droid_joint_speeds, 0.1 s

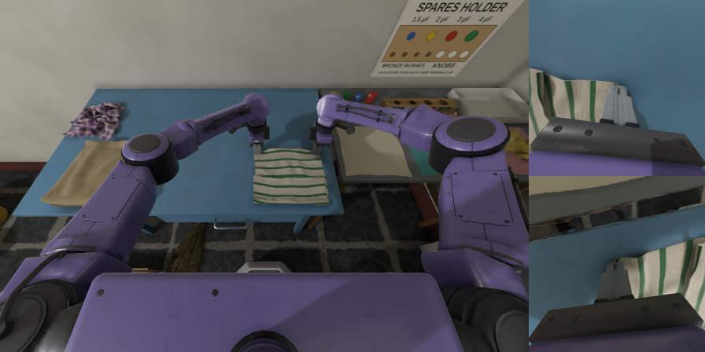R joints 95 29 59 69 -50 -80 -32, 592 -209 815, -5 0 -100, -100 0 5, 2. L joints 79 5 85 50 -63 -96 -16, 593 27 815, -5 0 -100, 100 0 -5, 3. Torso joints 736. Base. Head 0 60. Camera 117 0 1435, 50 0 -87, 0 -100 0

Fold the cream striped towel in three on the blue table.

[0.23, 0.15, -0.06, 0.36, -0.03, 0.01, 0.17, 1.00, 0.16, 0.23, -0.06, 0.51, 0.01, 0.02, 0.26, 1.00, 0.001, 0.000, 0.000, 0.00, 0.00, 0.00]
